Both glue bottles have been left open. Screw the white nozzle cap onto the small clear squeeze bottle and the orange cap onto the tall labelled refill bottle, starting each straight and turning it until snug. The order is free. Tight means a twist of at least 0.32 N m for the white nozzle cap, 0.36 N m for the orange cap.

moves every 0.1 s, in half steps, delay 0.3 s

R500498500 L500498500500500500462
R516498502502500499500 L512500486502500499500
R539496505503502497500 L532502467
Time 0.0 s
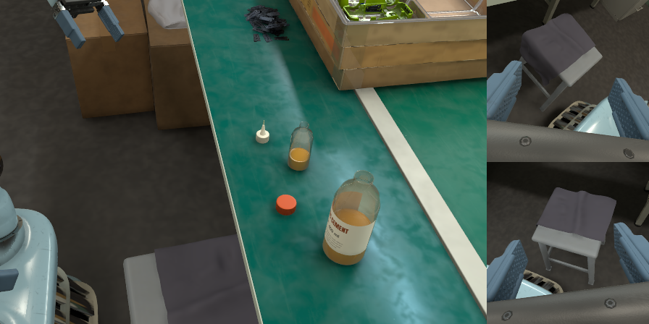C544 R423650354565556551565493424094e316655339 L431650490556554437442472424094e334636483

R566496507506504493500 L553504445504498498500
R583494511507504491500 L566504435506498498500
R594494512509504490500 L575506425507498497500
R601492514511506489500 L579506419507498497500
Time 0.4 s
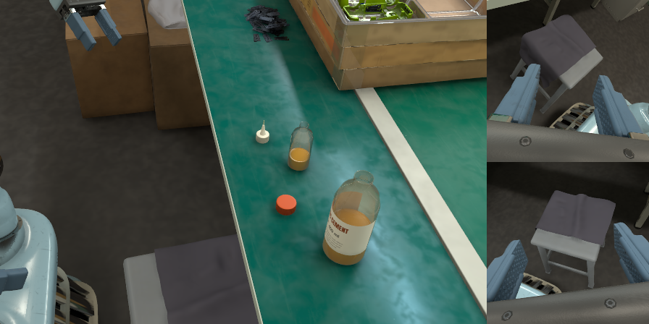C544 R429649355567554551564493424094e319652338 L436650485556554438442473423056e336635483

R603492513511506489500 L582508416507498495500
R605492512511506489500 L584506415507498495500
R606492514510506487500 L585506414507498495500
R608492513510506487500 L585506412507496495500
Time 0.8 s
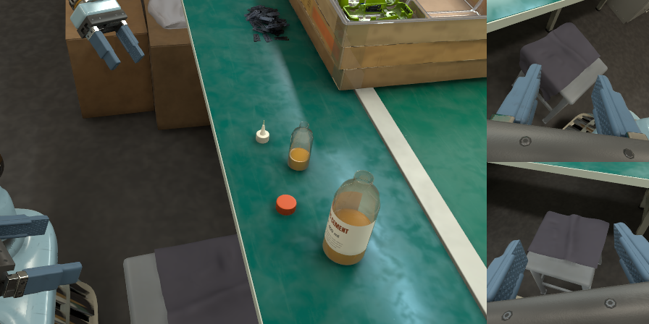C544 R450648358572545552561494421094e330645335 L453652469558556441442478421056e342634483

R606490514510506487500 L583506413507496495500
R606490514511506489500 L583504413507496495500
R606490514511506489500 L585506414507498495500
R605492512510506487500 L585504414508498494500
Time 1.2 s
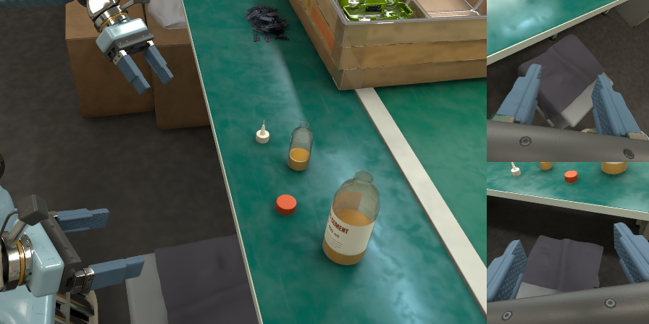C544 R471647361577537552558495419094e345638330 L469654452560558445443483420056e353633483

R606490514510506487500 L585506414507498495500
R606490514510508487500 L585504412507496495500
R606490514510508487500 L584506415507496495500
R603490513510506487500 L584504415507496495500
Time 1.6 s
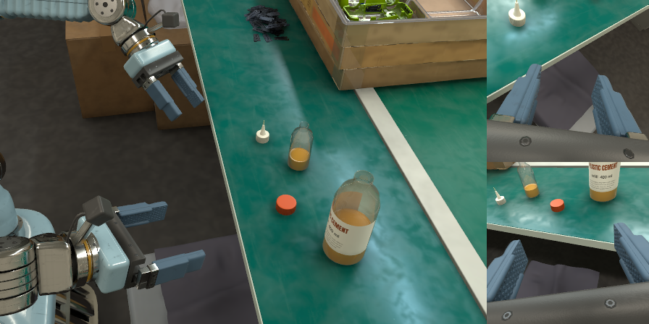C544 R488647364580530552555496417094e362634326 L483656438562559448443488418056e369633482

R604490515510506487500 L585506414507498495500
R604490515510506487500 L584506415507498495500
R599488513510506487500 L580506421507498495500
R594488512509506490500 L575504425507496495500
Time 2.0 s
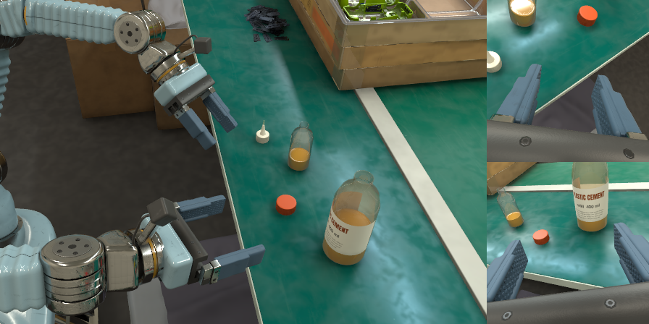C544 R509646367584521550552498414094e380633326 L500658422564560452445493417056e387636474

R580488510507504491500 L566504435505496496500
R570488512507504491500 L558502441505498496500
R548490506 L540500461
L518498481
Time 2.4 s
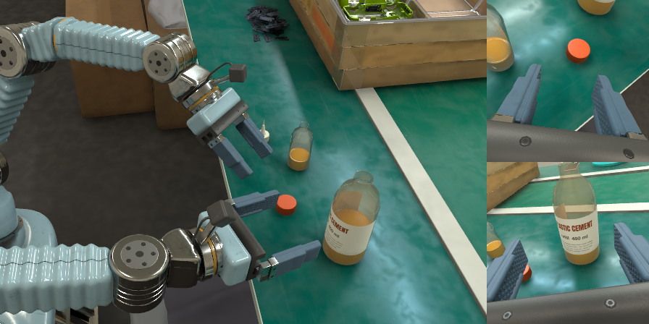C544 R527645369587513548549500413094e397634329 L514659407566561456446498416056e403642462

R503492501501502497500 L503496497
hold
R498496501
hold
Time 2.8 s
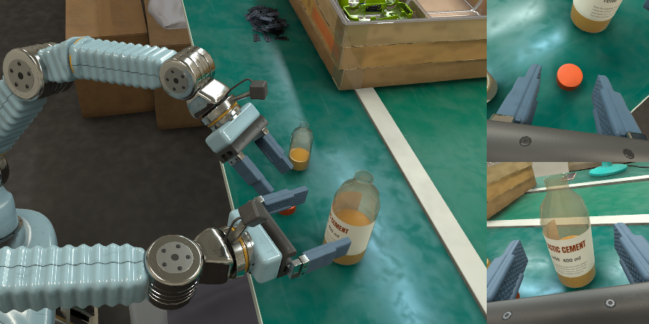C544 R533644370587509548548500412094e402636331 L520660402567561457446500416056e409645456

hold
hold
R497494503 L499494503
R497492503 L497492503
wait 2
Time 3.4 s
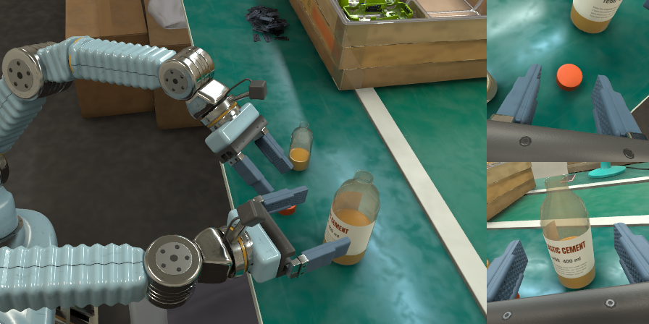C544 R533644370588509547547500412094e402636331 L520660402567561457446500416056e409645456

hold
R505492507 L497496497
R516490513 L499498492
R539498527 L507510486
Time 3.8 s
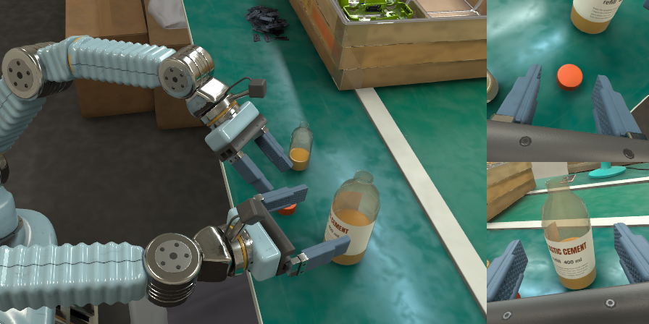C544 R533643370588509547547500412094e402636331 L519659402567561457446500416056e409645456

R560510535 L519524483
R569514540 L525534483
R566512537 L524532485
R552506530 L517524489
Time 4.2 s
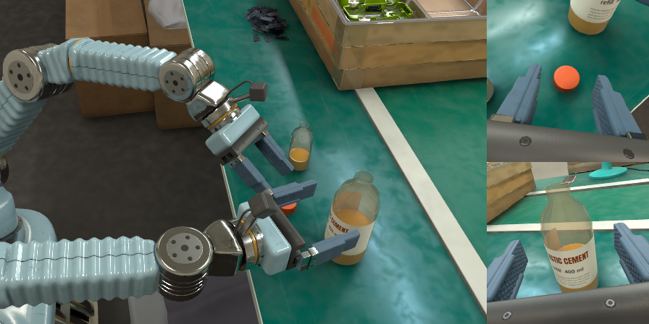C544 R542644375588509547548500412094e409637334 L522662399567561457446500416056e410646454

R539502525 L512516493
R523496514 L505510496
R512494508 L502506499
hold
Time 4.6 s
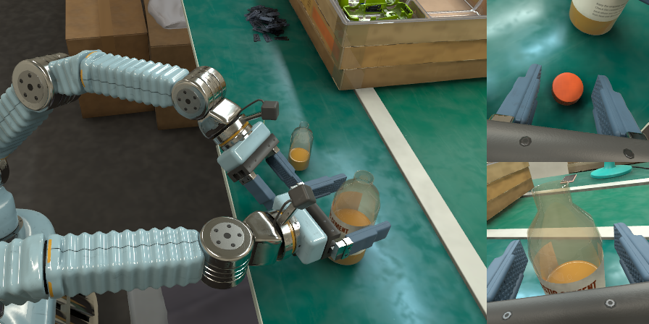C544 R551646380588509547548500412094e420642339 L525667397567561457446500416056e414649452

hold
hold
R498498501500500500463 L498496501500500500472
hold
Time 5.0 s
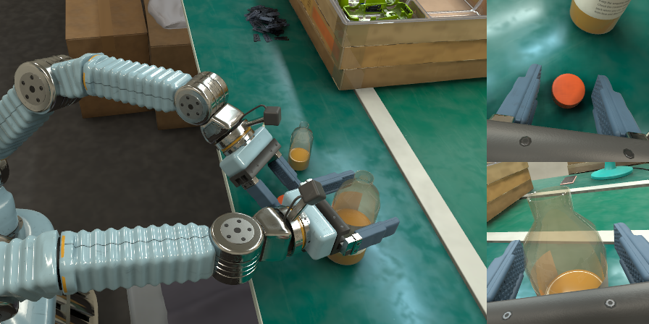C544 R553646381588509547547500412094e422642340 L526668397567561457446500416056e414650452

hold
hold
R498496501
hold
L498496501500500500494
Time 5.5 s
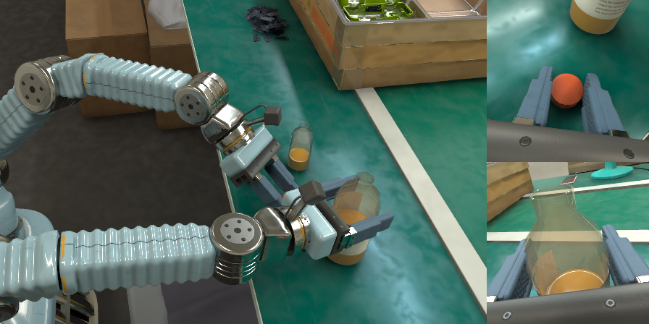C544 R553646381588509547547500412071e422642340 L526668397567561457446500416033e414650452

hold
hold
hold
hold
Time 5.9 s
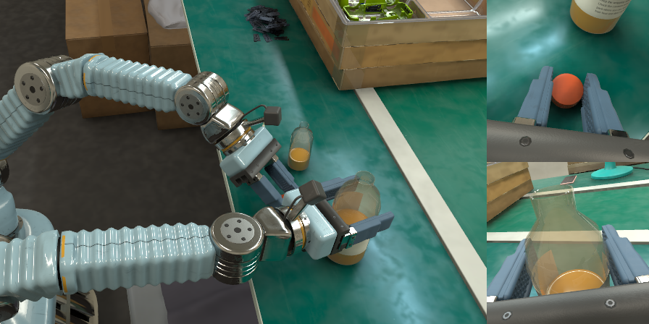C544 R553646381588509547547500412071e422642340 L526668397567561457446500416033e414650452

hold
R486476504500498500500 L494478502
R469460509500496500500 L490456506
R434456523499490498500 L481430512
R407474537499484498500 L472422521
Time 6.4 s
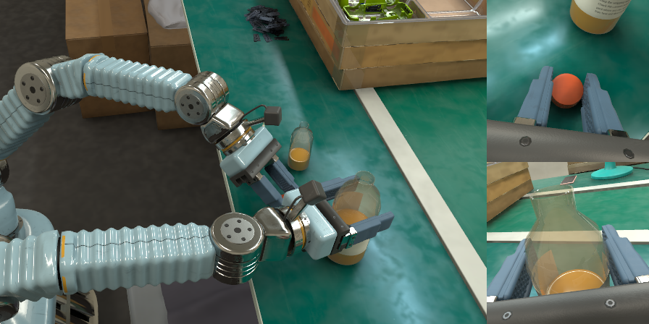C544 R552646381588509547548500412071e422642340 L526668397567561457446500416033e414650452

R390488544500480500500 L454438535
R385494546500478500500 L436462549
R384496549500478500500 L423486560
R384498549500478500500 L420496562
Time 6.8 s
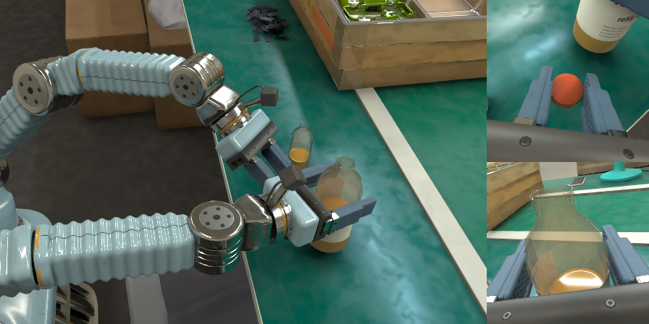C544 R538641386583508554555500416071e410637336 L521655400567561457446500416033e411647452

R384498549500478500500 L420502562
R383496547498478501500 L421502559
R384498549498480501500 L422502561
R386504550500480500500 L420502562
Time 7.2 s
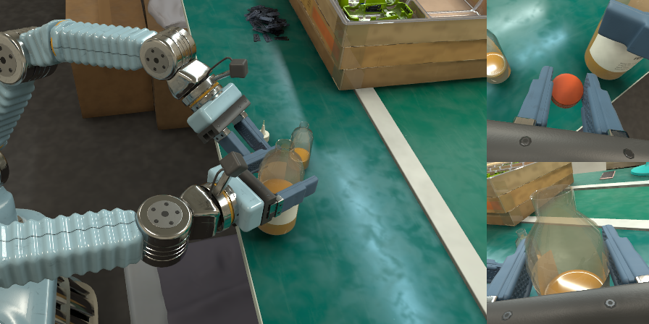C544 R516641394575508565565500424071e396634331 L507654411567560457446500416033e395637465

R397524554500480500500 L420502562503500501500
R409546558500480500500 L422502561
R430568560500484500500 L423502560
R448584561500488500500 L422502561
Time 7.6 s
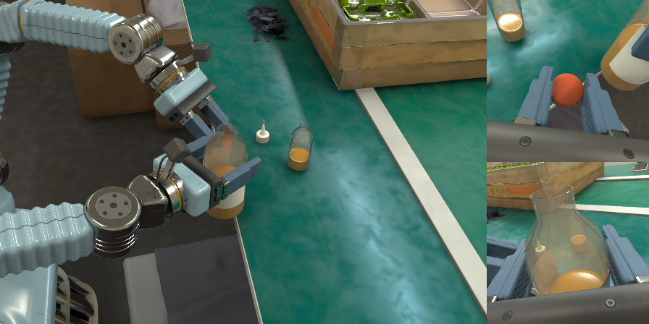C544 R495642403567508574574500433071e383633327 L492655423567560457446500416033e378633475

R458592559498490501500 L422502561
R459594558498490501500 L420504557
R461592558500490500500 L420512542
R461594558500490500500 L422524522
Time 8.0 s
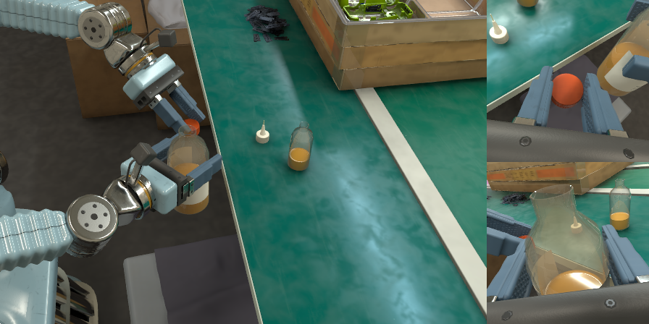C544 R484657415560508580580500440071e383633327 L477656435567561457446500416033e361632481

R462592555500490500500 L443536483
R462588553500490500500 L465542452
R468574544500492500500 L484538442
R475556534498494501500 L491526452
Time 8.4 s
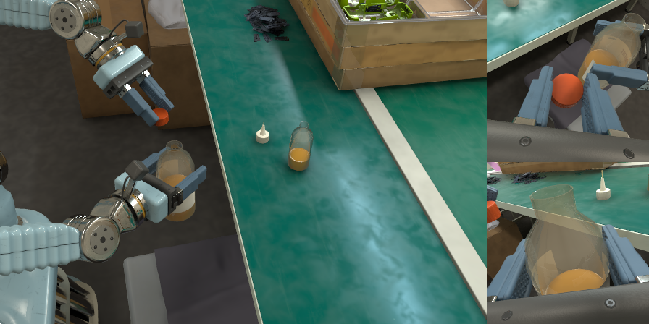C544 R478673424555509583583501445071e391633331 L464659440567561457446500416033e347634484

R484532520 L495512472
hold
hold
hold
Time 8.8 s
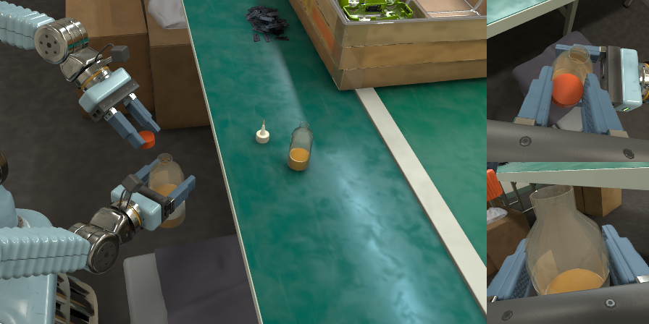C544 R472688433551509586586500449071e399633336 L461667430567561458446500416033e347633483

hold
hold
L499498498
R499498498
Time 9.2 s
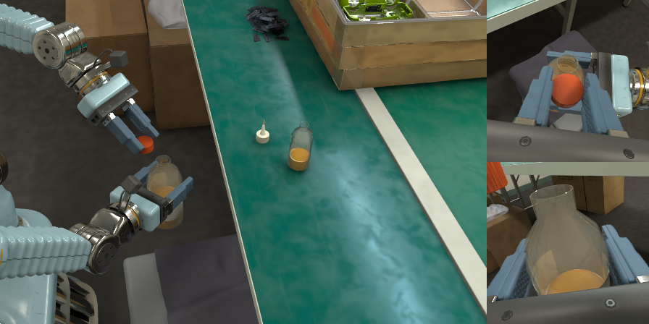C544 R472688433551509586586500449071e399633336 L461667430567561457446500416033e347633483

hold
hold
R500496500
hold
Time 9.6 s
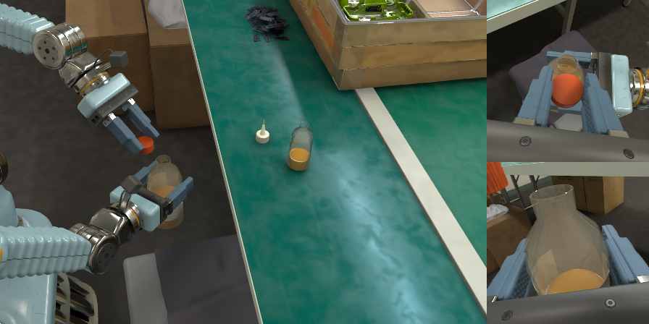C544 R472688432551509586586500449071e399633336 L461667430567561457446500416033e347633483

L503498497
L520498485
L540498472
L546500470
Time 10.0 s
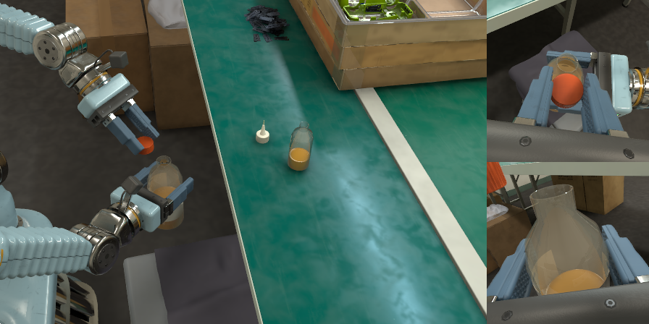C544 R472688433551509586586500449071e400633336 L461667430567561457446500416033e347633483

L537502476
L521502487
L510502494
L503502497
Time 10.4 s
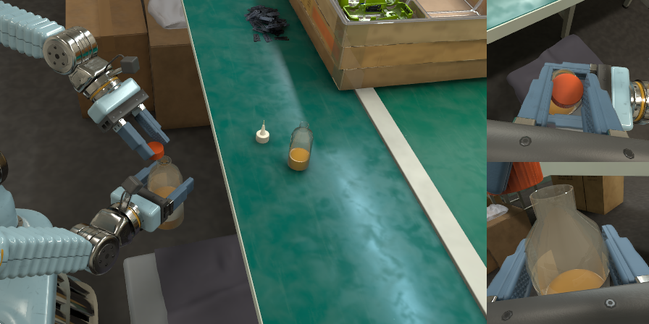C544 R472688432551509586586501449071e400633336 L468667426566562458446500416033e356632481

L499504498
L497506499
L498508501
L498510501
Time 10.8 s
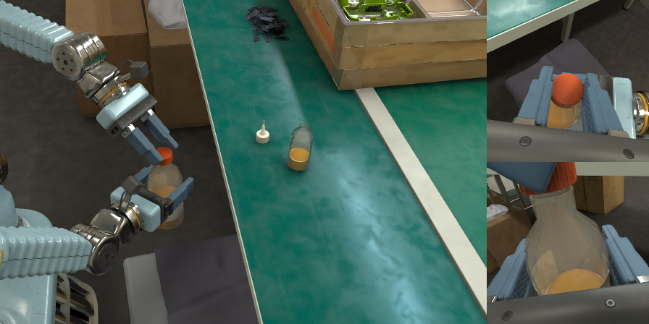C544 R472688432551509586586500449071e400633336 L471668424567561457446500416033e358632481

R498494501501500497500 L498514501
L498514501
hold
hold
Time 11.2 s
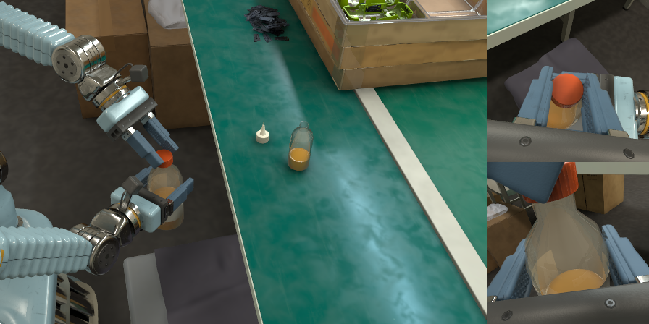C544 R472689432551510586586501449071e400633336 L470670424567560457446500416033e358632481

R497496499
hold
L499498498500500500516
hold
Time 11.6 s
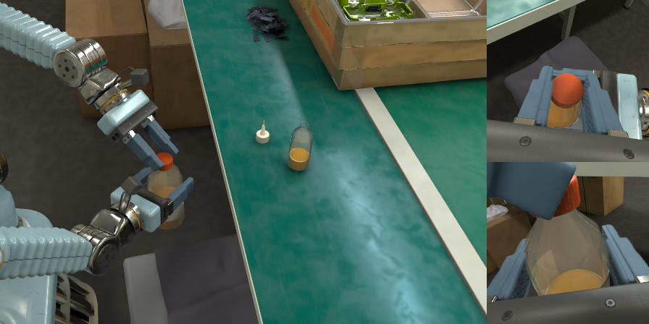C544 R472688433551508586586500449071e400633336 L470672424567561458446500416033e358632481

hold
hold
L498498501504502505500
L498500501513502516500
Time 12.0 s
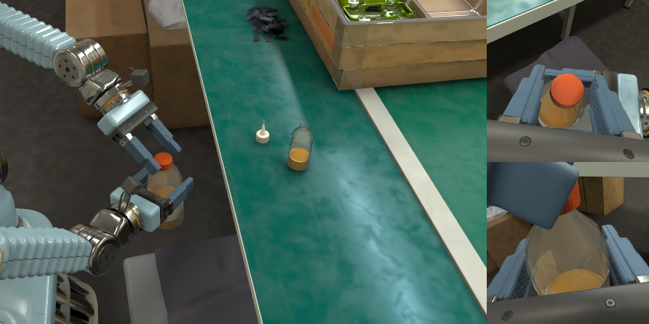C544 R472688432551508586586500449071e400633336 L470672424567561457446500416049e358632481

L498504501524504531500
L496506502532506545500
L494506502537506552500
L495504504538506555500
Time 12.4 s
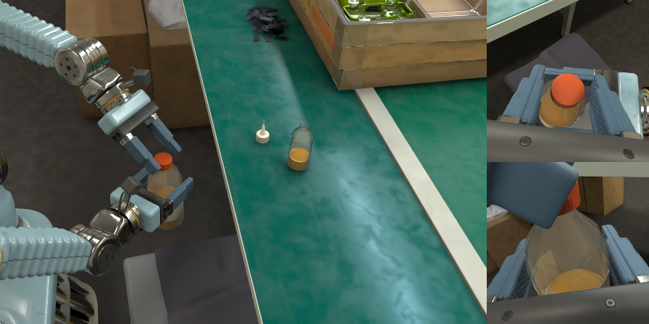C544 R472688432551508586586500449071e400633336 L470672424560570461445501417049e362632480

L495504504540506555500
L493504505540508555500
L493502503536506550500
L493500503529504542500
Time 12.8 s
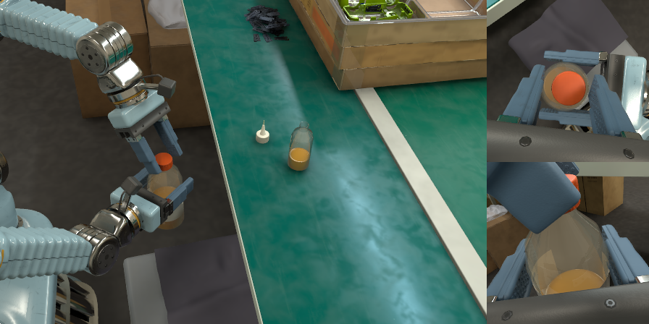C544 R472688432551508586586500449071e400633336 L470674425530593480441501419049e382634472

L495498504521504528473
L496498502511502515500
hold
hold
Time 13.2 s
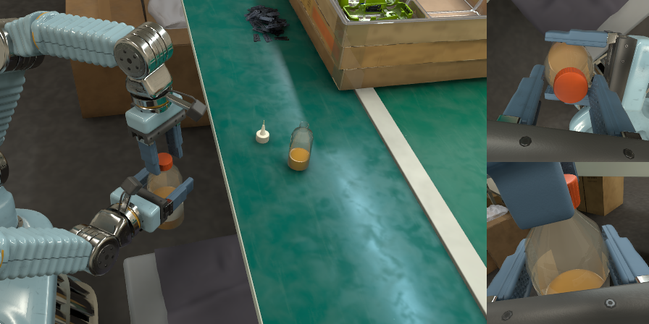C544 R472688432551508586586500449071e400633336 L469674426504600497438500421049e399639461

hold
hold
hold
hold
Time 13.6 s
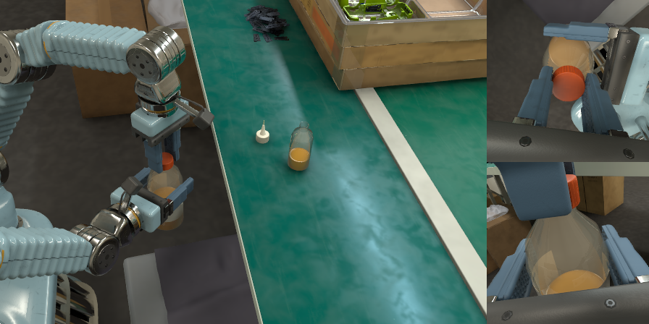C544 R472688432551509586586500449071e400633336 L469674426500600500438500422033e401640459

L498498501500544500500
L498498501500590500500
L499500503500618500500
L499500503500622500500
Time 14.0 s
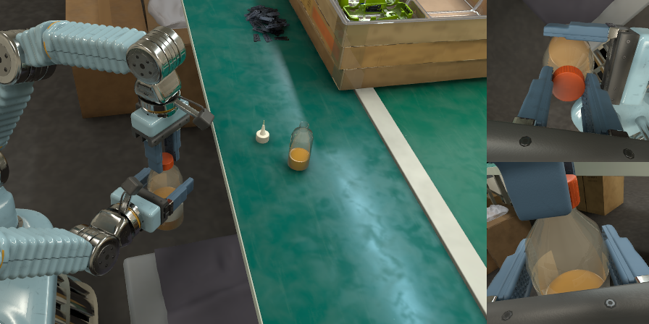C544 R472688432551509586586500449071e400633336 L469674426500600500437500422033e401640459

L499498503500620500500
L498498501500622500500
L498498501502620499500
L499500503502620499500
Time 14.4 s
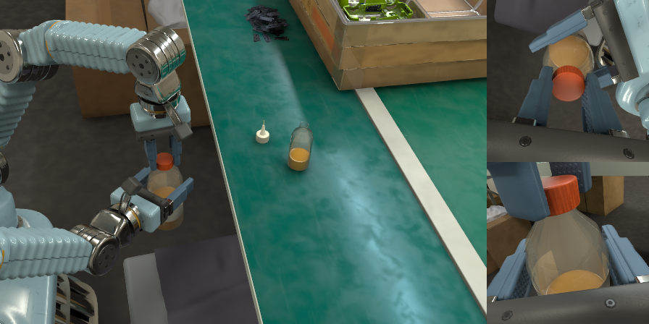C544 R472688433551508586586501449071e400633336 L469674426500600499400500496033e402641462

L499498503502622499500
L499498503502622499500e516512513
L499498503502620499500
L499500503502620499500
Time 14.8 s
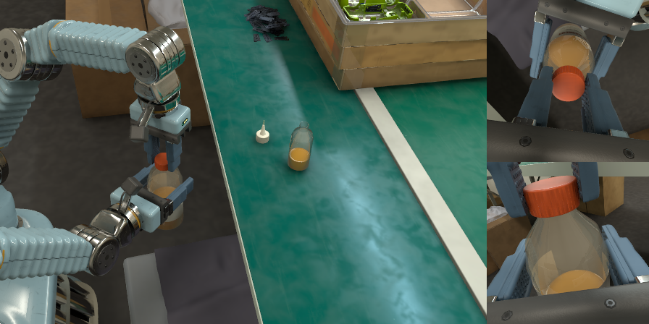C544 R472688433551508586586501449071e400633336 L469674425500600499427501569033e403642464

L499498503502620499500
L499498503504620498500
L499498503504620498500
L499498503504620498500
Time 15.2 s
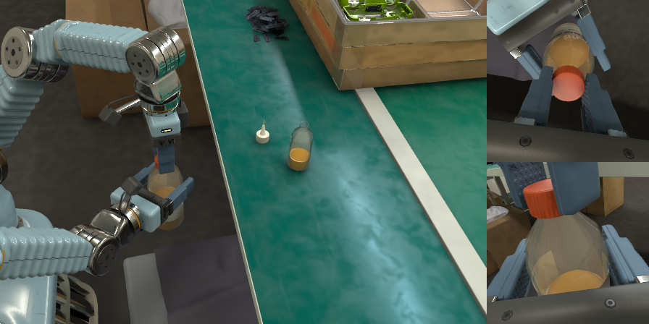C544 R472688433551508586586500449071e400633336 L469674425500600499488501599033e405644466

L499498503501620497500e516514513
L499498503501622497500
L500498504501620497500
L499498503503618497500
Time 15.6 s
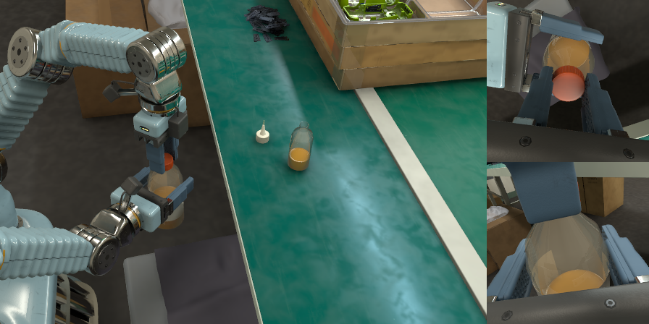C544 R472688433551508586586500449071e400633336 L468674425499600499570501571033e408646468

L502498504503610497500
L501498502503598497500
L501498502501582497500
L501498502500570496500
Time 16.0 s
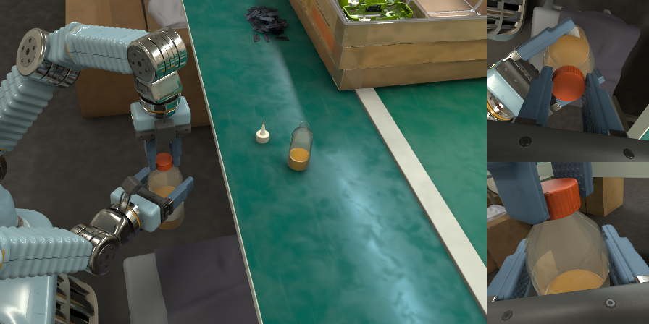C544 R472688433551508586586499449071e400633336 L468675425499600499600501502033e410648470

L501498502500558496500
R497496499501498502500 L499498503500550496500
L499498503501532497500
hold
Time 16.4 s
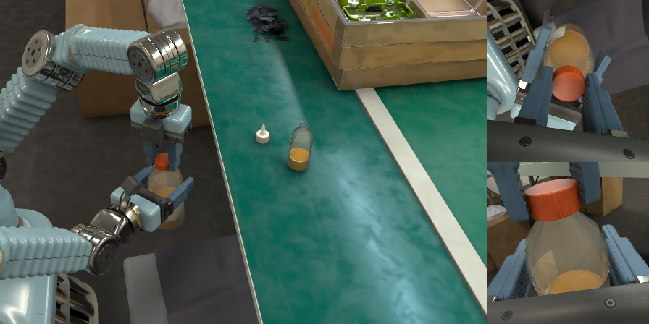C544 R472688433552509585585499448071e400633336 L469675425499600500590501456033e412650470

hold
R496496500
hold
L498498501501504497519
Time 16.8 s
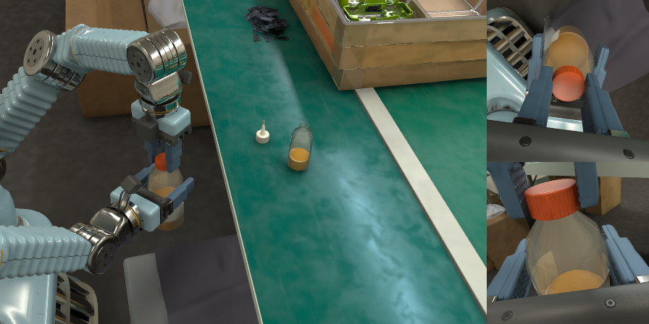C544 R472688432552509585585499448071e399633336 L469675426499600500583501445033e412650471

hold
hold
L500496500500502500500
L500490500500486500500
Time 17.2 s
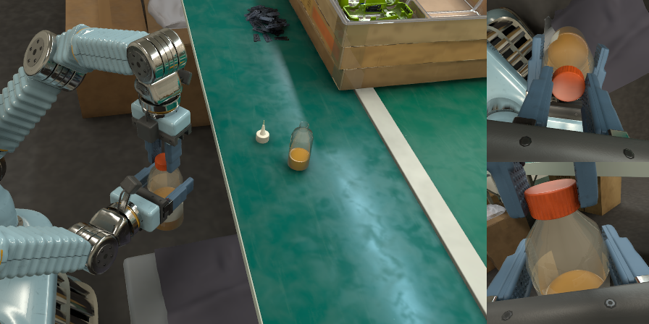C544 R472688432551509585586500448071e399633336 L469675426500600500583500444043e412650471

L497480499500458500500
L496468502500424500500
L494460507500396500500
L486462530500380500500
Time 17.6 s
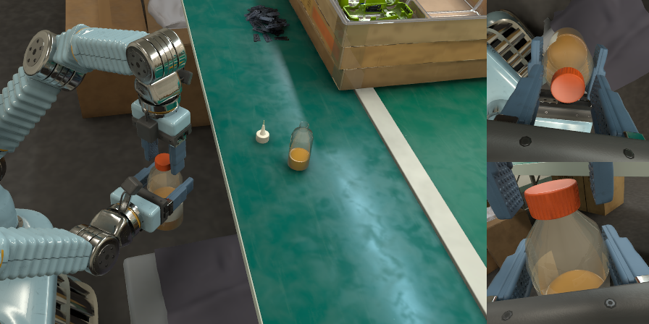C544 R472688432551509586586500449071e399633336 L469674426500600500585500448052e412649470

L474470563500372500500
R504482498500502500500 L464478591500372500500
R510458494500504500500 L462482601500372500500
R521426487500506500500 L464482591501372502500
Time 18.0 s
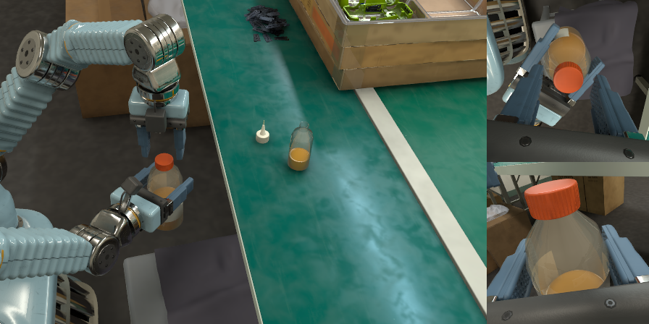C544 R472688432551509586586500449071e400633336 L467667431500600500597500524052e406645469

R526400480500510500500 L473480574501370502500
R532388478500512500500 L482478560501372502500
R534382477502512499500 L486478549500372500500
R536382476502512499500 L491478545500374500500
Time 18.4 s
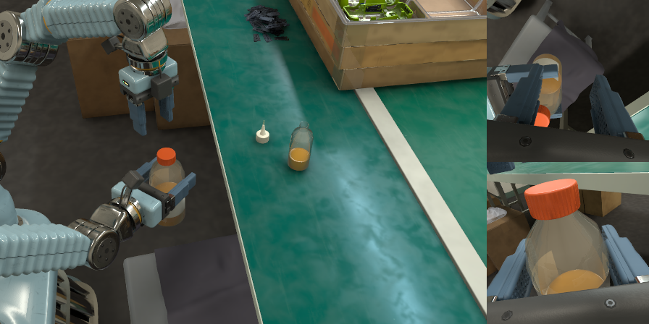C544 R476677430554509584584500446071e393633333 L460664448500600500546500589052e394640477

R535380475499512498500 L494480537499372503500
R541388470499512498500 L499484529496374506500
R557398461500514500500 L505488517490372508500
R578426448502516499500 L510494509487374510500
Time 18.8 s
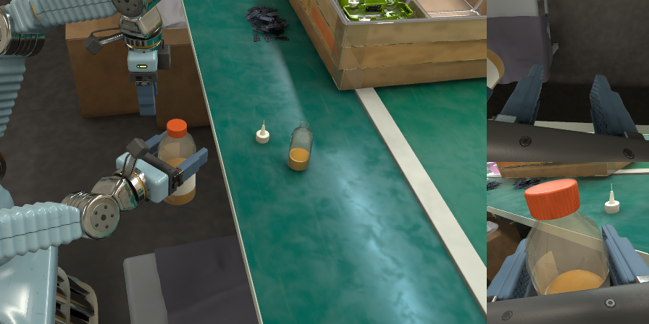C544 R481658427559509580580500440071e387633330 L459661457500600499474501597052e390638477

R591454438502518499500 L513494505484372509500e509506507
R601480431502518499500 L517496499478374505500
R603490431500518500500 L522494495471376497500
R602494429500518500500 L528494490463380489500
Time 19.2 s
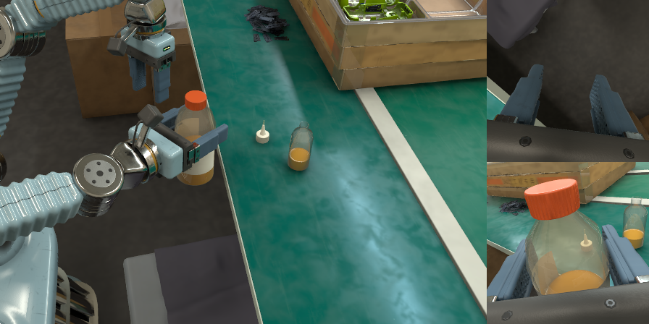C544 R494642419566509574574500433071e389633331 L460660460498600492411502545052e392639477

R601494430500518500500 L532492489456382484500
R601496430500518500500 L539492486452386473500
R601496431500520500500 L547488482446394460500
R602496429502520499500 L551488483449410450500
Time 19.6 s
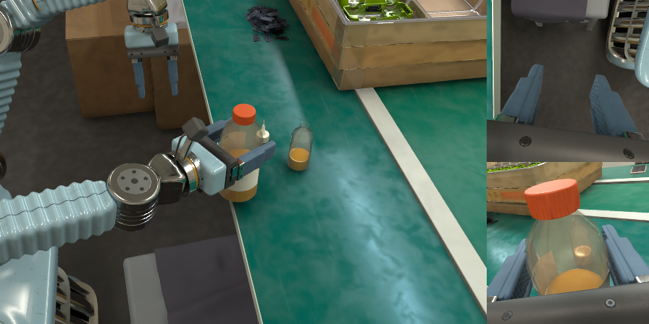C544 R514640406575509566566500425071e398634334 L465659459514596475406504465052e383636481

R603496431502518499500e565520531 L548488484456434447500
R601498431500518500500 L535490490471460458500
R597500436499518498500 L517492493
R578510448499516498500 L504494498496494491500
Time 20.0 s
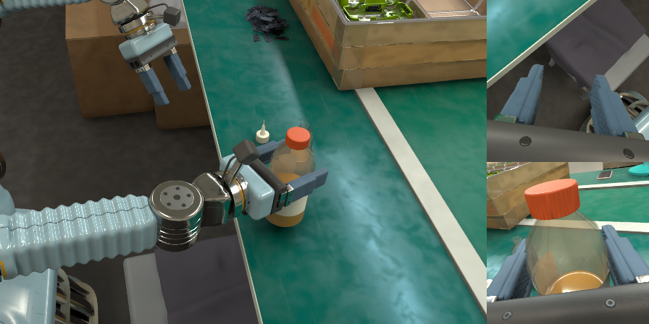C544 R536641391583509556556501417071e410637338 L475658455560573468452501412052e363633482

R550526468 L499496498
R522528491
R506522498
hold
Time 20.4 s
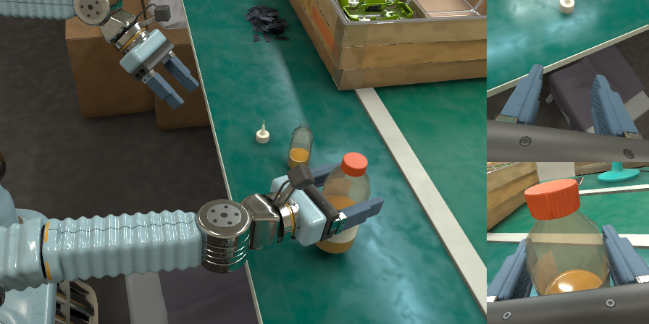C544 R552643381587509548548500412071e421641342 L478657455570564469460500408052e358633482

hold
hold
R498502501501500502523
hold
